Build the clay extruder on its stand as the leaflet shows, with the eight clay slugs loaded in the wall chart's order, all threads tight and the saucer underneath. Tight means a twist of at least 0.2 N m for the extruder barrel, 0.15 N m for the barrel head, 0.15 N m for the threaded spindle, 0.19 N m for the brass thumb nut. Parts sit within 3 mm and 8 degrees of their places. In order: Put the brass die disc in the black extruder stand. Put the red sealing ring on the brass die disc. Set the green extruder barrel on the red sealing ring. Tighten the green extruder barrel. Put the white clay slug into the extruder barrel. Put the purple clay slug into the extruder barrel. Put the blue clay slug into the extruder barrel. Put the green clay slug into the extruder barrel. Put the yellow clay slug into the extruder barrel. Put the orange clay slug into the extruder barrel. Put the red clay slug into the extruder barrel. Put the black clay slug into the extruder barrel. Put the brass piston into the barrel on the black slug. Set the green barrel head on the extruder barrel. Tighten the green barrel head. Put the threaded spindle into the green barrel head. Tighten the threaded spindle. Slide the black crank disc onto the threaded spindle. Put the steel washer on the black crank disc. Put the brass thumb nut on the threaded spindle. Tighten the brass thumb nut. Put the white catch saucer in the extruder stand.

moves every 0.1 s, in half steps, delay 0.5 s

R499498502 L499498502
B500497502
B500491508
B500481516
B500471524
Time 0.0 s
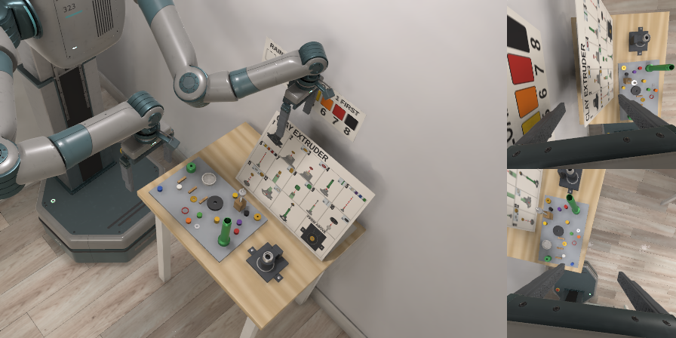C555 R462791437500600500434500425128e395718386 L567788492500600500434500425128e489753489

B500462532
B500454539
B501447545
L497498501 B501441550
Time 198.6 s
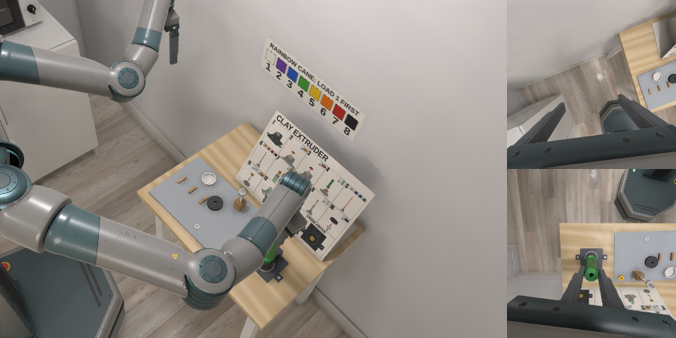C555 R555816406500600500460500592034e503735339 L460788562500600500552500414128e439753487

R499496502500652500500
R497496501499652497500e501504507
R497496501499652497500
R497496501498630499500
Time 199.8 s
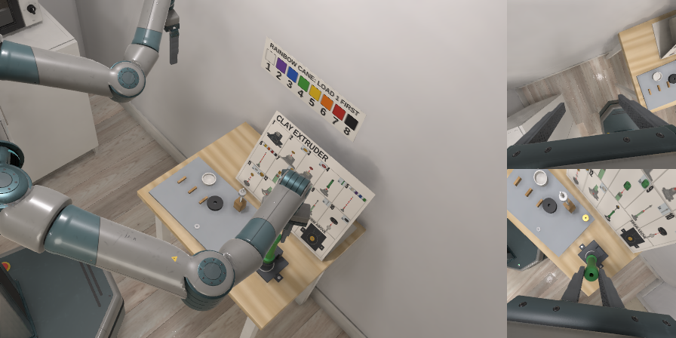C555 R555816406500600500599500485034e503738339 L460788562500600500552500414128e439753487

hold
R498498499500494500500
R498498499500458500500
R496496500500414500500
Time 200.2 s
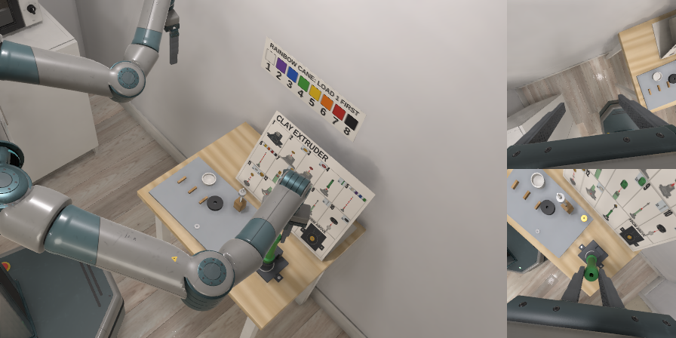C555 R555816406500600500599500483041e503738339 L460788562500600500552500414128e439753487

R496496500500376500500
R497496501500358500500
R497498501500352500500
R497498501500350500500
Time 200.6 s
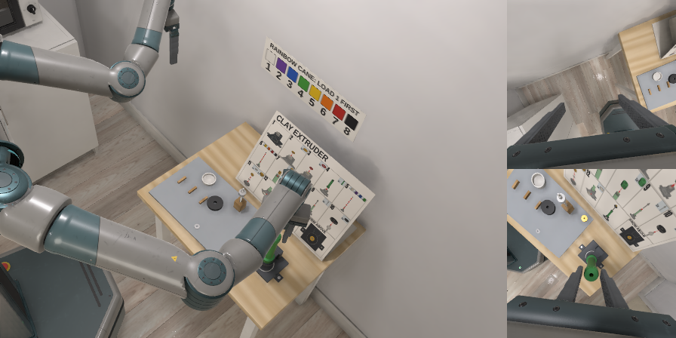C555 R555816406500600500599500485043e503738339 L460788562500600500552500414128e439753487

R496498500500348500500
R496496500500348500500e504490506
R497496501502348501500
R497496501502348501500
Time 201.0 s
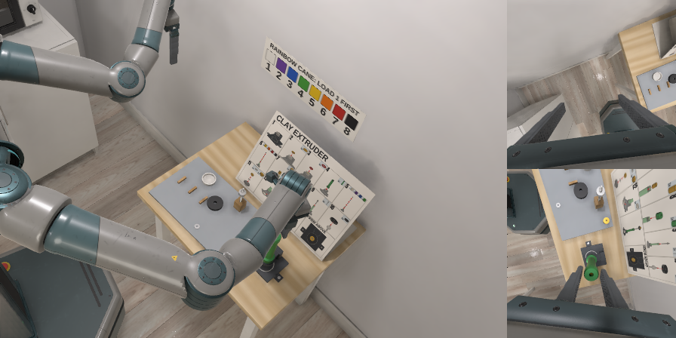C555 R555815406500600500588500547043e503737339 L460788562500600500552500414128e439753487

R497496501500348500500
R497496501500348500500
R497498501500348500500
R497498501500348500500
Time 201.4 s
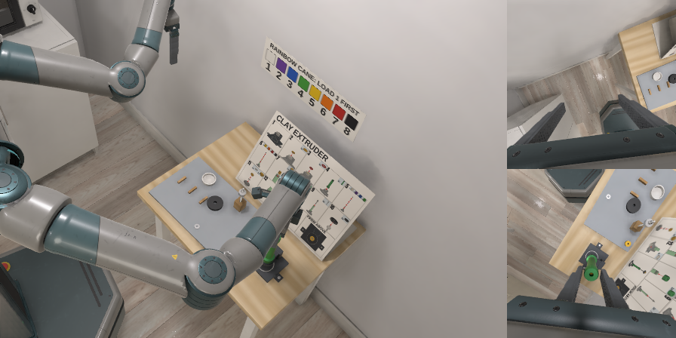C555 R555816406500600499525501597043e503736339 L460788562500600500552500414128e439753487

R497498501500348500500
R497496501500348500500
R496496500500348500500
R496496500500348500500e504492506
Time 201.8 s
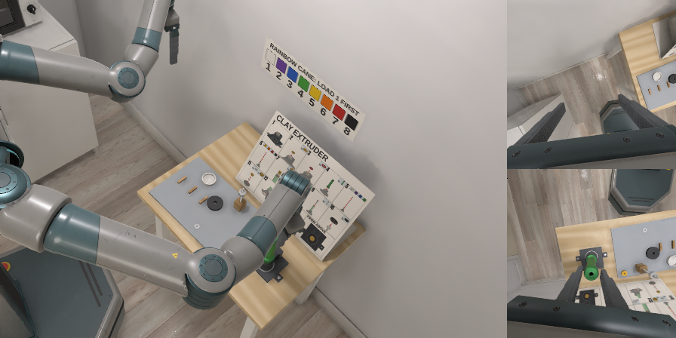C555 R555815406500600500437500578043e503735339 L460788562500600500552500414128e439753487

R497498501500348500500
R497498501500348500500
R497496501499348502500
R497496501499348502500
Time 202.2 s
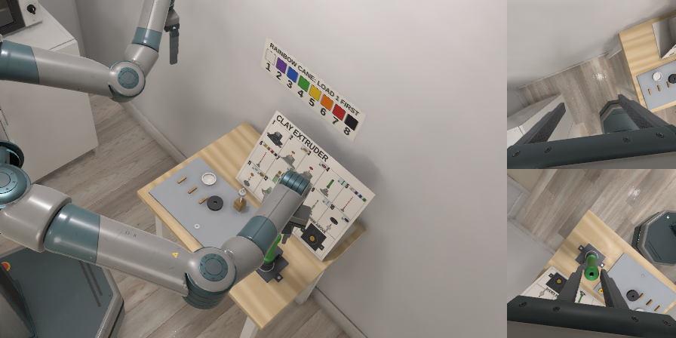C555 R555816406500600500400500506043e503734339 L460788562500600500552500414128e439753487

R497496501499348502500
R496498500500348500500
R496498500500350500500
R496498498500382500500
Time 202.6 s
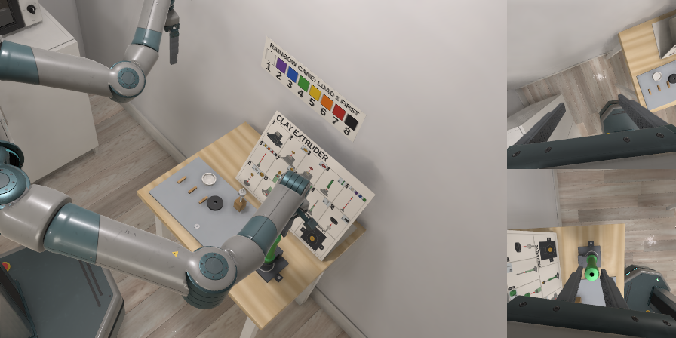C555 R555816406501600500422500438043e503733339 L460788562500600500552500414128e439753487

R497496501500426500482
hold
hold
hold
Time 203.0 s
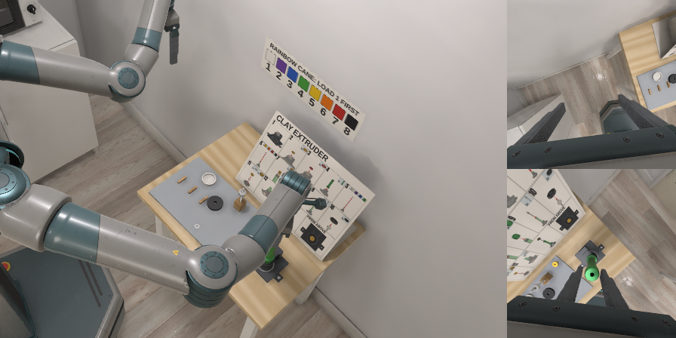C555 R555816406500600500503500400043e504732339 L460788562500600500552500414128e439753487

R497496501500502500500
R497496501500534500500e503496508
R497498501500582500500
R497498501498624499500
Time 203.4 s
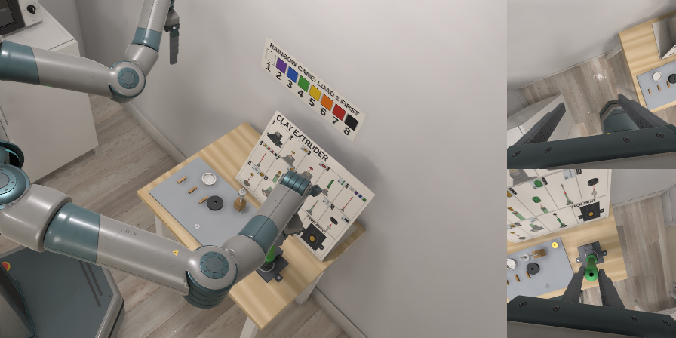C555 R555816406500600500534500406033e504732339 L460788562500600500552500414128e439753487

R497498501498646499500
R497498501498654499500
R497498501501656498500
R497496501501658498500
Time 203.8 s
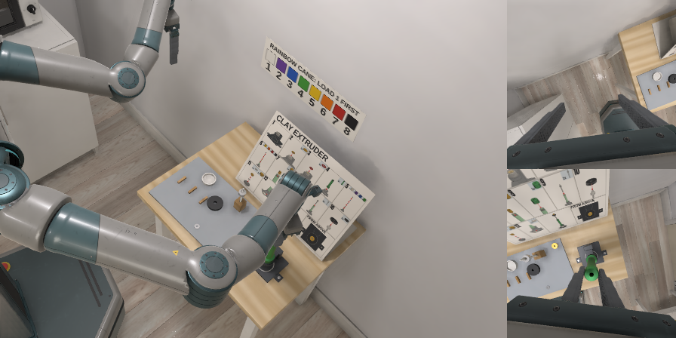C555 R555816406500600500521500402033e504732339 L460788562500600500552500414128e439753487

R497496501501658498500
R497496501500658500500e501502507
R497496501501658498500
R497496501501658498500
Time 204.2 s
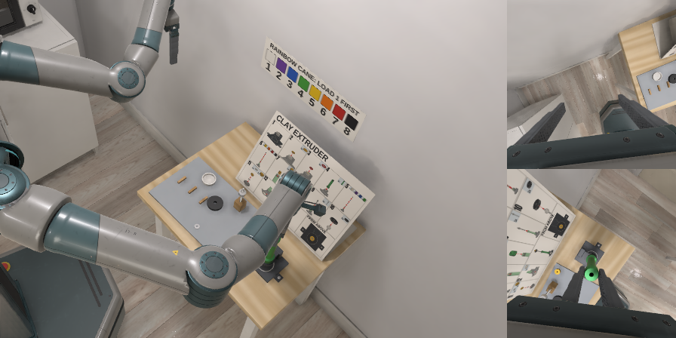C555 R555816406500600500452500412033e504732339 L460788562500600500552500414128e439753487

R497496501499656497500
R497496501498650499500
R497496501498638499500
R497496501500618500500
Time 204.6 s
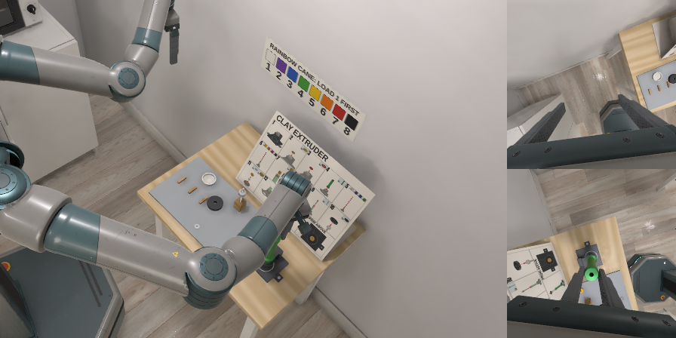C555 R555816406500600500402500479033e503734339 L460788562500600500552500414128e439753487

R497496501501596498500
R497496501501568498500
hold
hold
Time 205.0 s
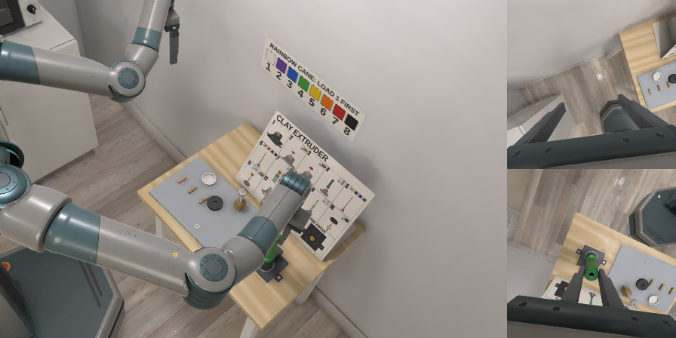C555 R555816406500600500425500566033e503734339 L460788562500600500552500414128e439753487

hold
hold
hold
R497498501500518500500
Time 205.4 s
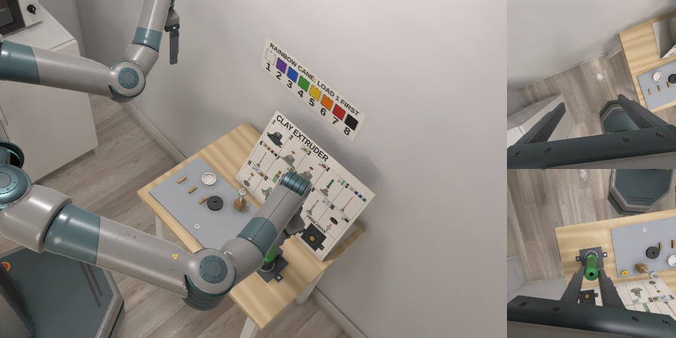C555 R555816406500600500460500592034e503735339 L460788562500600500552500414128e439753487

R497498501500536500500
R497498501498550499500
R497498501498550499500
R497498501500538500500
hold
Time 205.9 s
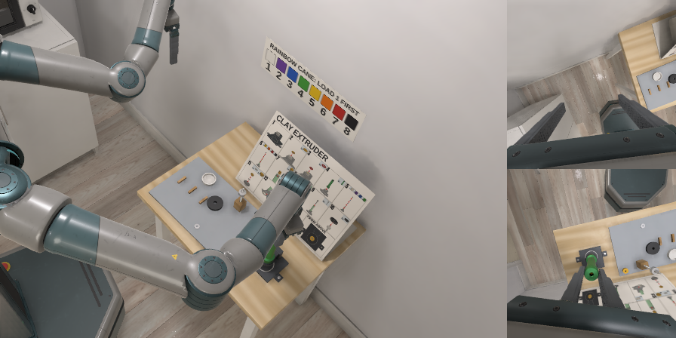C555 R555816406500600500462500592034e503735339 L460788562500600500552500414128e439753487

R496496500500510500500
hold
hold
hold
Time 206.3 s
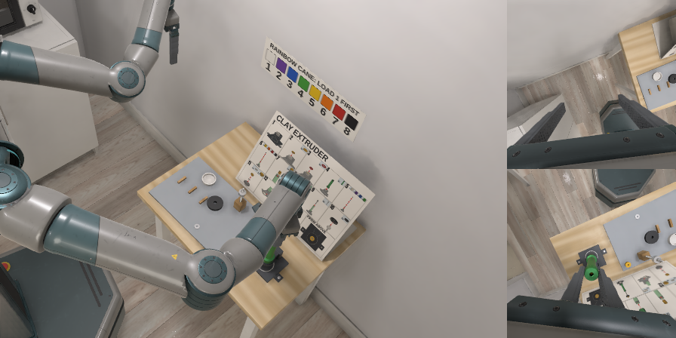C555 R555816406500600500485500599033e503736339 L460788562500600500552500414128e439753487

R495496502500502500510
R496496503500502500509
hold
R497498501
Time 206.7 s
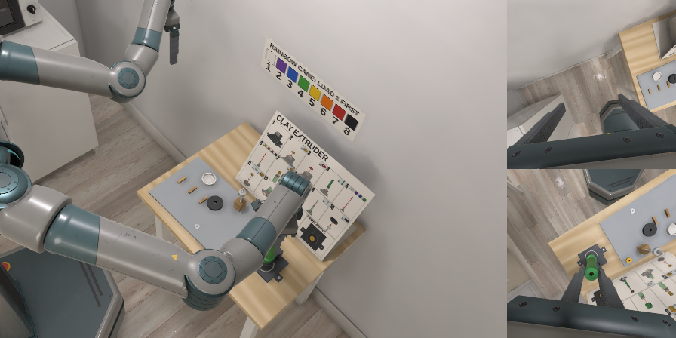C555 R555816406500600500491500600033e503736339 L460788562500600500552500414128e439753487

hold
hold
hold
R497486501500492500500
R497472501500480500500
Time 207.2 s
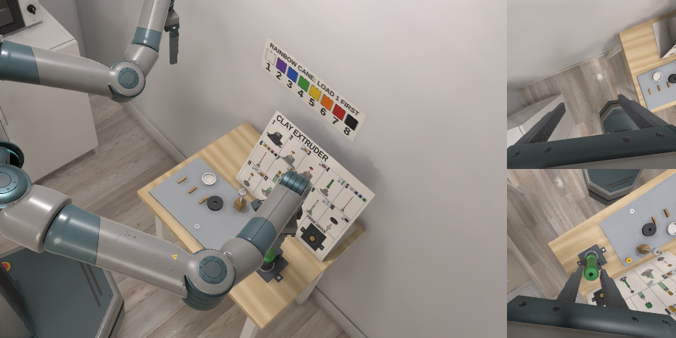C555 R555816406500600500492500600042e503736339 L460788562500600500552500414128e439753487

R496454503500464500500
R494440508500448500494
R487436520500432500500e509466514
R482438536500418500500
R475452553500404500500
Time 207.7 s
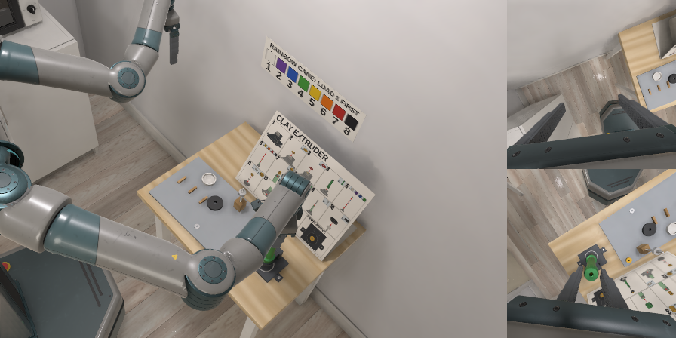C555 R555816406500600500491500600042e503736339 L460788562500600500552500414128e439753487

R471466566500396500500
R467486573500388500500
R465498577500384500500
R463510576500380500500
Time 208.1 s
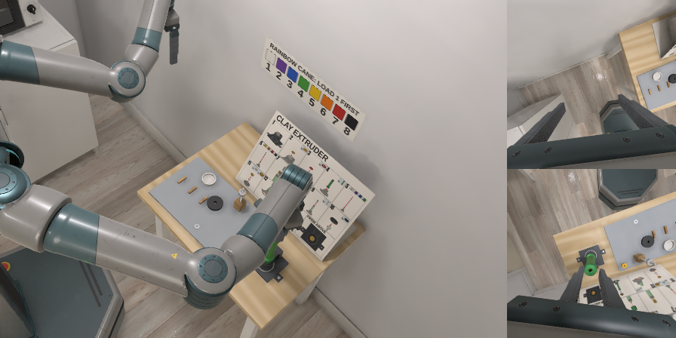C555 R554808407500600500467500594036e503732338 L460788562500600500552500414128e439753487

R464516574500376500500
R465522572500372500500
R467528573500370500500
R468532571500370500500
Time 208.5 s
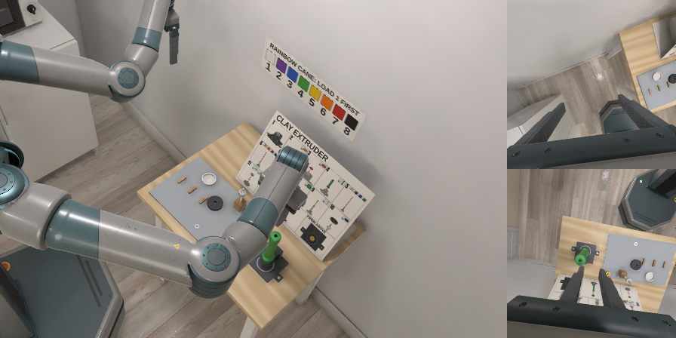C555 R550802418500600500418500557036e506729345 L460788562500600500552500414128e439753487

R467536569500372500500
R468538567500374500500
R469542565500376500500
R470544563500380500500
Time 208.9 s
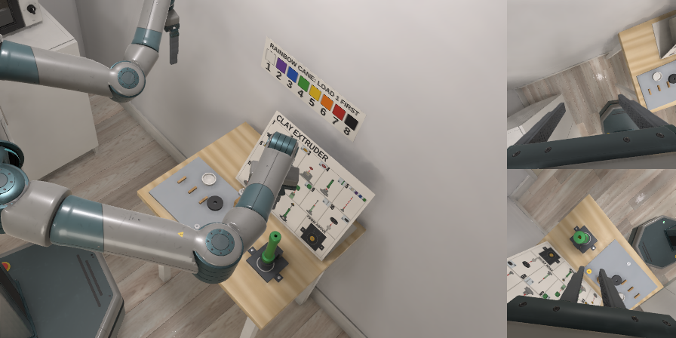C555 R545805429500600500400500493036e507731354 L460788562500600500552500414128e439753486

R471548561500386500500
R473552558500392500500
R475556553500400500500
R476558546500410500500
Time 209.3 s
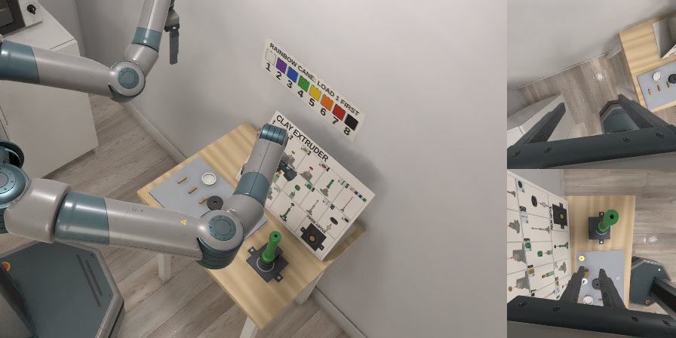C555 R540811440500600500429500430036e507733363 L460788562500600500552500414128e439753486

R480558539500422500500
R485552528501438498500
R489544521501454498500
R493534510501472498500
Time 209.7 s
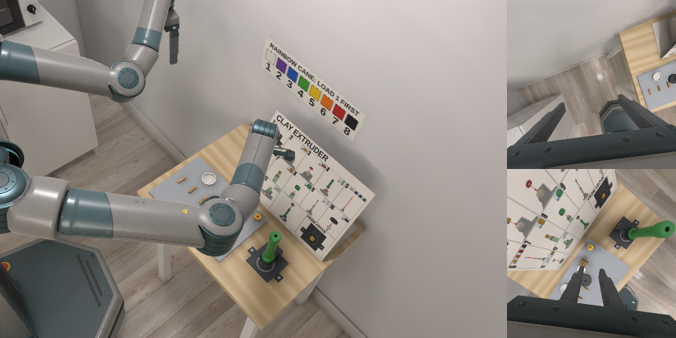C555 R536819450500600500483500401036e506737372 L460788562500600500552500414128e439753486

R495524506
R497514501
hold
R498500499500500500500
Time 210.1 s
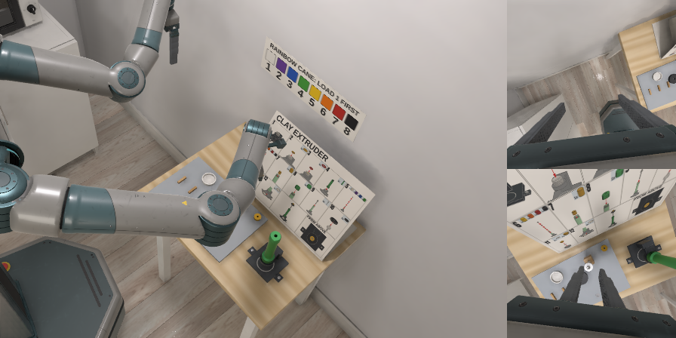C555 R533827455500600500522500402036e505741377 L460788562500600500552500414128e439753486

hold
hold
hold
hold
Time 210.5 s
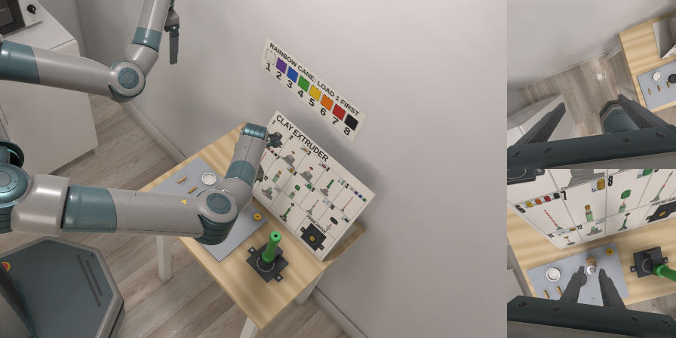C555 R533833457500600500534500406036e504744379 L460788562500600500552500414128e439753486

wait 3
R498512499
R498524499
R496534498
R496534498
R496526500
R497518501
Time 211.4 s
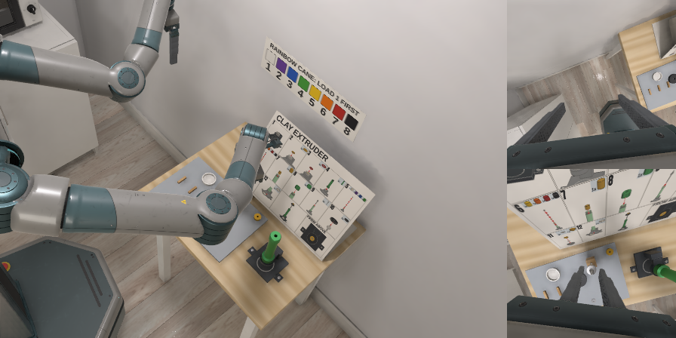C555 R533833457500600500534500406036e504744379 L460788562500600500552500414128e439753486

hold
hold
hold
R498498499500500500482
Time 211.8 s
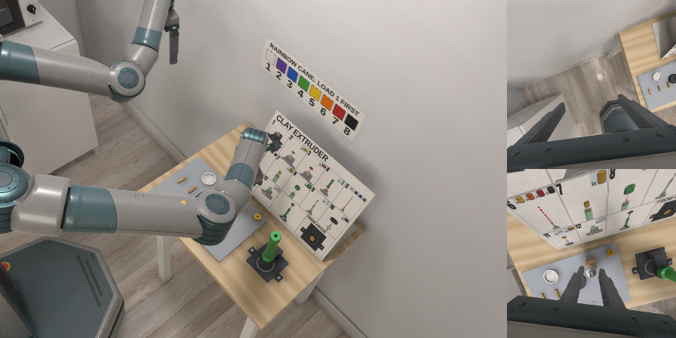C555 R533837457500600500534500406036e504746380 L460788562500600500552500414128e439753486

hold
hold
hold
R497498501500500500493
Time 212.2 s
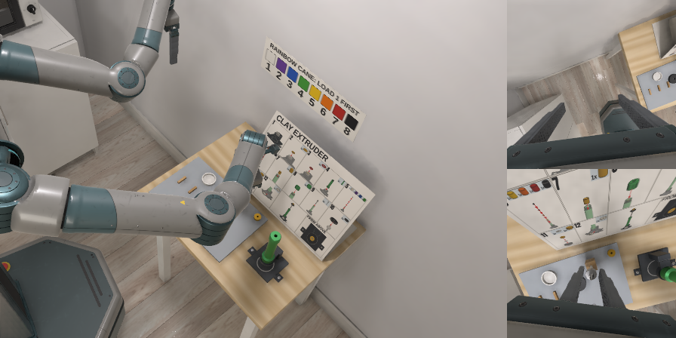C555 R533840457500600500534500406036e503747380 L460788562500600500552500414128e439753486

R497498501500500500504
hold
hold
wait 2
R496478498
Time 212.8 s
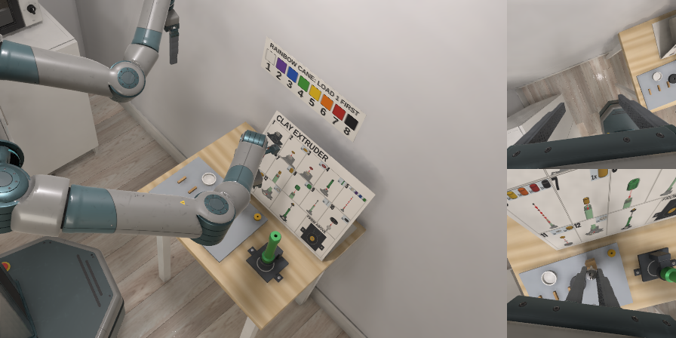C555 R533840457500600500534500406024e503747380 L460788562500600500552500414128e439753486

R496454498
R498418499
R499392497e516440490
R503372490500498500500
R506362479500496500500
R515360463500492500500
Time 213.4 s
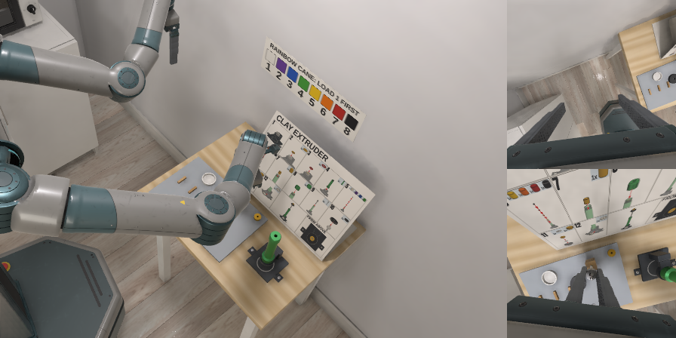C555 R533838457500600500534500406024e504746380 L460788562500600500552500414128e439753486

R523364447499492502500
R532372429499490502500
R538382416499490502500
R546396402498490499500
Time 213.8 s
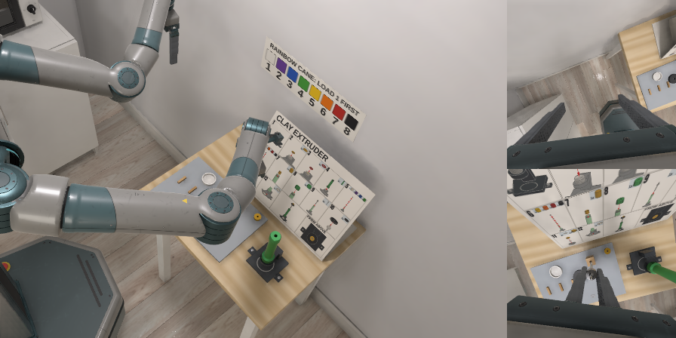C555 R534820456500600500534500406024e506736376 L460788562500600500552500414128e439753486

R550410393498490499500
R554424386498490499500
R555436380499490502500
R557454381500490500500
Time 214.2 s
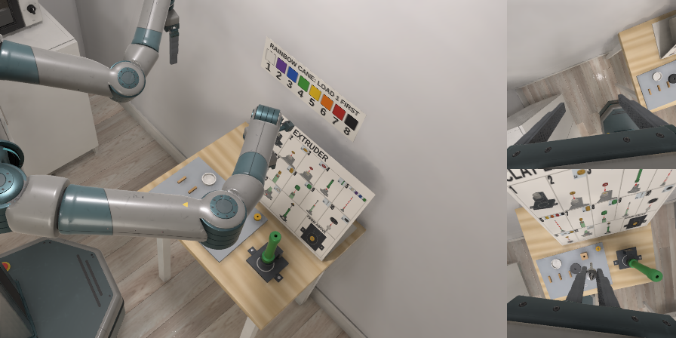C555 R539800446500600500539500408024e508725366 L460788562500600500552500414128e439753486

R555472384
R547492400498494499500
R537506420498496499500
R523518447
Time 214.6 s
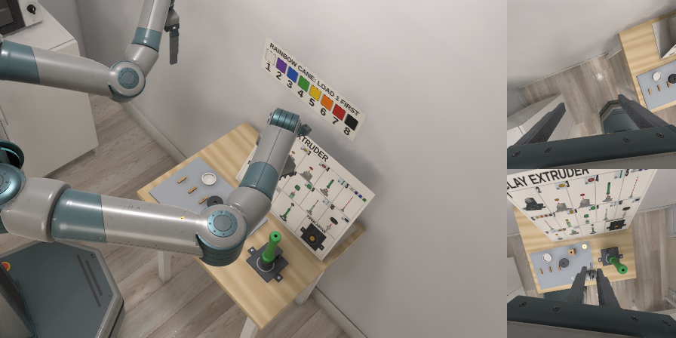C555 R546788431500600500544500410024e508720356 L460788562500600500552500414128e439753486

R512522468
hold
R501508494
hold
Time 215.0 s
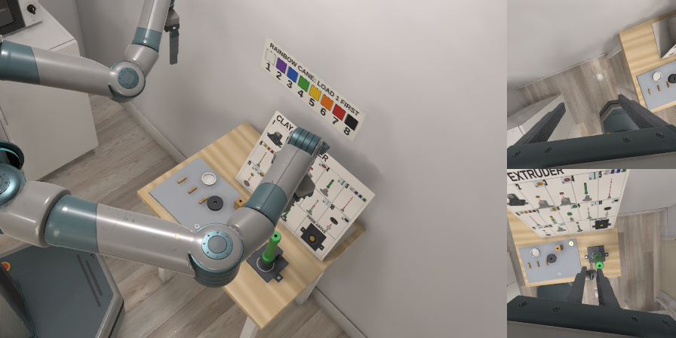C555 R555784413500600500547500412024e506718344 L460788562500600500552500414128e439753486

hold
hold
hold
hold
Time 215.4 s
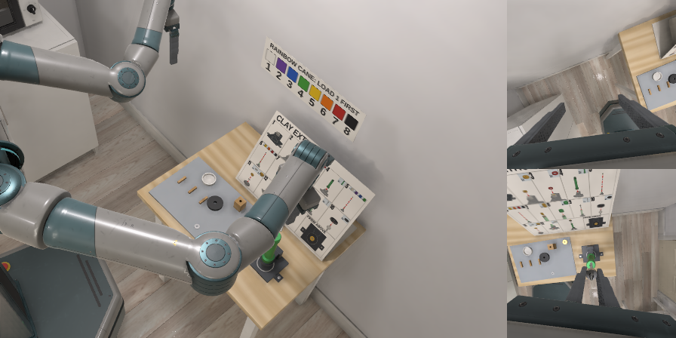C555 R558788408500600500548500412024e505719340 L460788562500600500552500414128e439753487

R495496502
hold
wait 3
R494498499
R490498497
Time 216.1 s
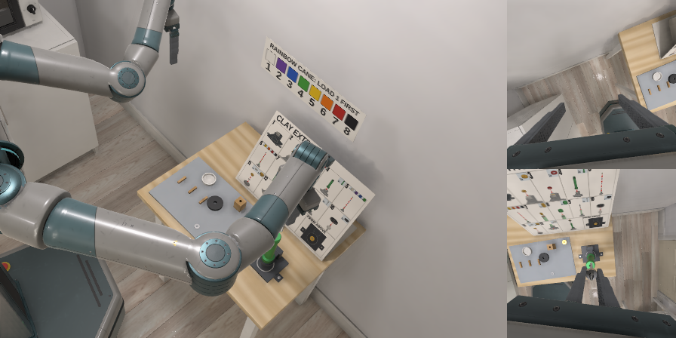C555 R558788408500600500548500412024e505719340 L460788562500600500552500414128e439753487

R487500495
R487502495
R487502495
R487502495
R488504496
R488504496
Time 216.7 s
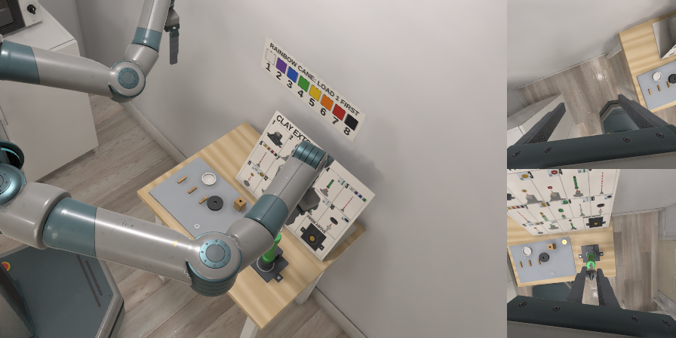C555 R558788407500600500548500412024e505719340 L460788562500600500552500414128e439753487

R490506497
R492506498
R494506499
R496508500
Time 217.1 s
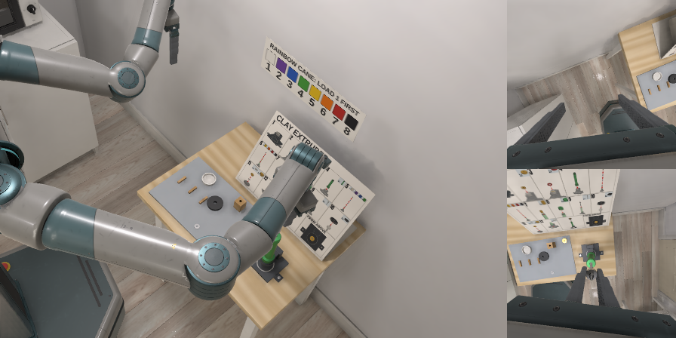C555 R556789407500600500548500412024e504720338 L460788562500600500552500414128e439753487

R497510501
R497512501
R497510501
R497510501
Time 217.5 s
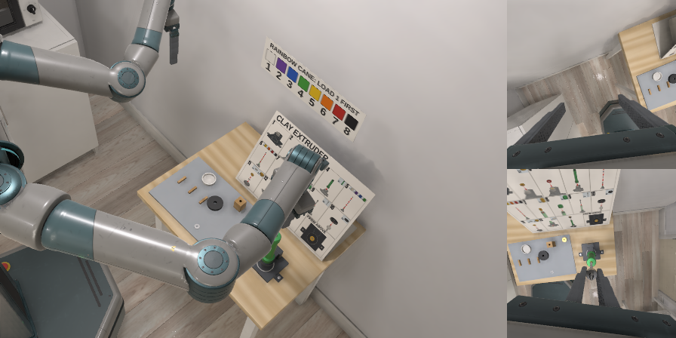C555 R555790406500600500548500412024e504721337 L460788562500600500552500414128e439753487

hold
hold
R496496500
hold
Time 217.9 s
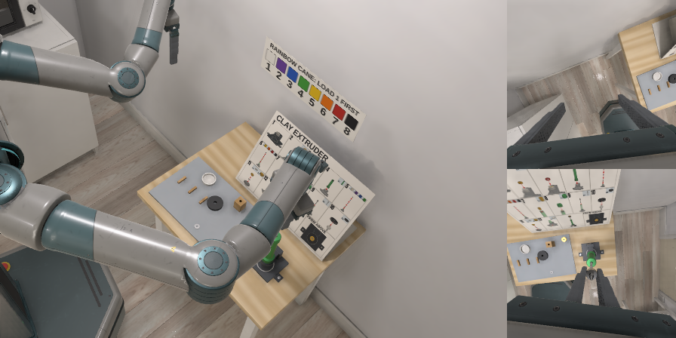C555 R555792406500600500548500412024e504721337 L460788562500600500552500414128e439753487

hold
hold
hold
hold
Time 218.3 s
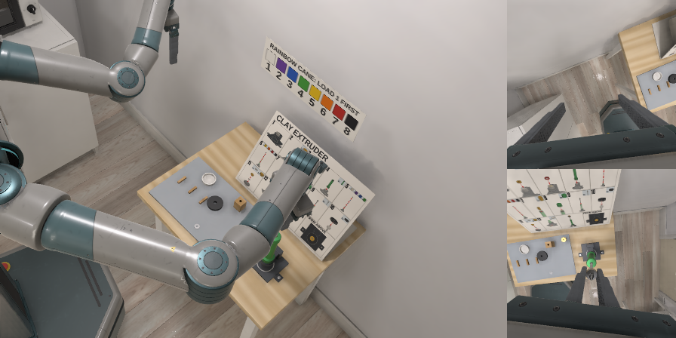C555 R555793406500600500548500412024e504722337 L460788562500600500552500414128e439753487

R497498501
R497500501500506500500
R497500501500546500500
R496500500500590500500
R497500501500626500500
R497500501500642500500
R497500501500648500500
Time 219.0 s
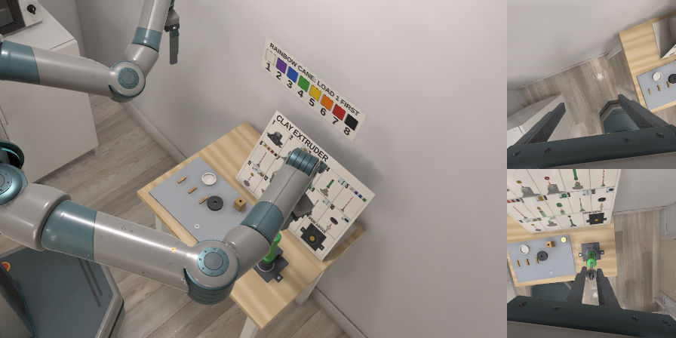C555 R555793406500600500548500412024e504722337 L460788562500600500552500414128e439753487

R497500501500650500500
R497500501501652498500e502502505
R497500501501652498500
R497500501501652498500
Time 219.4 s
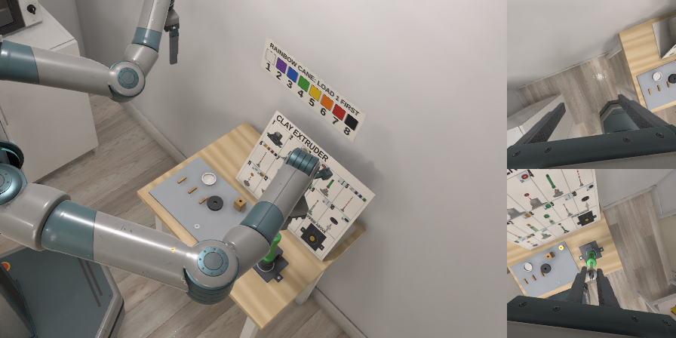C555 R555793406500600500513500401024e504722337 L460788562500600500552500414128e439753487

R497500501500650500500
R497500501500650500500
R497500501500650500500
R497500501498652499500
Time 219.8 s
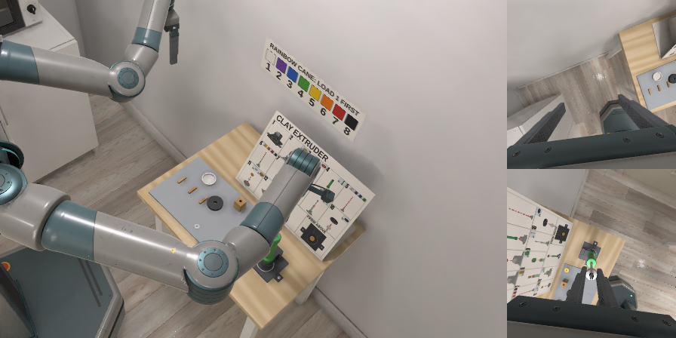C555 R555793406500600500437500422024e504723337 L460788562500600500552500414128e439753487

R497500501498652499500e501502507
R497500501498652499500
R497500501501650498500
R497500501501650498500
